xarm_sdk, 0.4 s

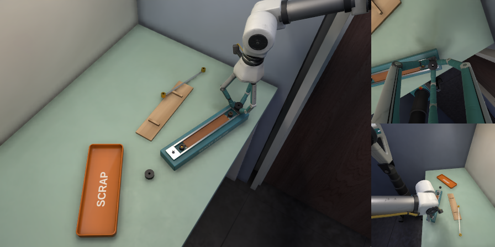R 406 -464 56, 0 0 -100, -91 -41 0, 21, tips 0 -17 198, 14 9 199, -14 9 199. Base. Camera 250 208 881, 26 -51 -82, -86 -51 5
arm.set_servo_cartesian([406.0, -463.5, 56.0, 179.8, 0.1, -65.8])
arm.set_gripper_position(100)
arm.move_thumb(0.0, -17.5, 198.2)
arm.move_index(13.9, 8.8, 199.1)
arm.move_middle(-13.8, 8.7, 198.6)
base.move(0.0, 0.0, 0.0)

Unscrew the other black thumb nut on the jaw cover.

arm.set_servo_cartesian([406.0, -463.3, 57.4, 179.9, 0.2, -1.1])
arm.set_gripper_position(30)
arm.move_thumb(0.0, -2.5, 193.2)
arm.move_index(-5.1, -7.2, 190.1)
arm.move_middle(4.4, -1.9, 191.7)
base.move(0.0, 0.1, 0.0)
